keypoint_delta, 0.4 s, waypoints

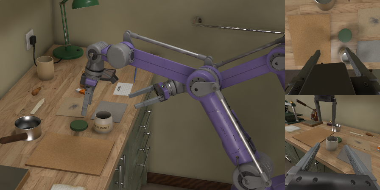R -5 938 1696, -93 24 -28, -29 0 96, 80. L -190 915 1595, -21 98 2, 12 1 99, 80. Camera 1054, 1 47 88, 100 -3 0

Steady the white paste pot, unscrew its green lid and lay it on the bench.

done
